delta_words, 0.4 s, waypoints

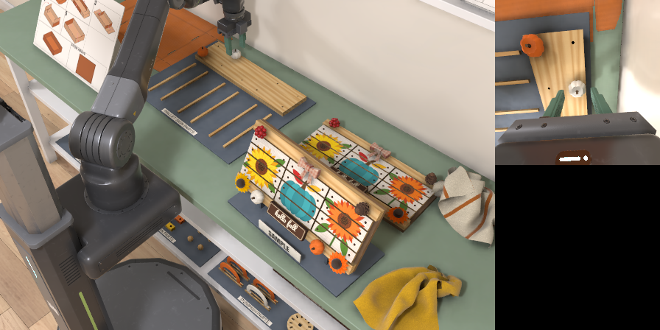R -62 1165 1629, 1 100 -1, 72 0 69, 51. Base. Camera 1229, -1 73 68, 100 2 0

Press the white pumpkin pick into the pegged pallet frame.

R right 1 down 22 B500500500
